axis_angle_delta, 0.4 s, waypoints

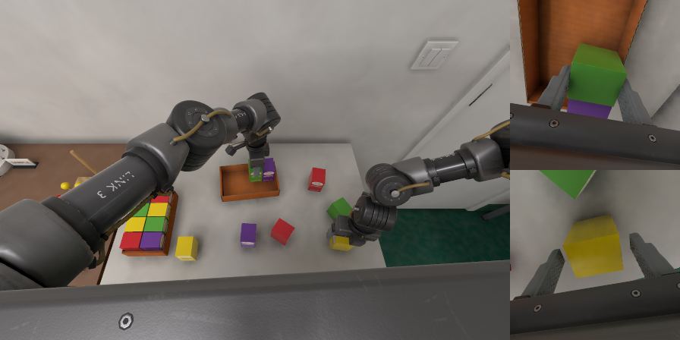R 297 -295 64, 0 0 -100, -21 -98 0, 85. L 570 -31 77, -1 0 -100, 100 6 -1, 57. Base. Head -3 58. Camera 119 -4 776, 53 -3 -85, -6 -100 0

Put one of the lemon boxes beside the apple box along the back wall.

right position: 0.0 0.0 0.1; rotation: 0.42 -0.85 -0.32 0.2
left position: 0.2 -0.3 -0.9; rotation: 0.03 -0.69 0.72 0.7; gripper: 5.5
base: 0.0 0.0 0.0
head: -0.6 -1.0
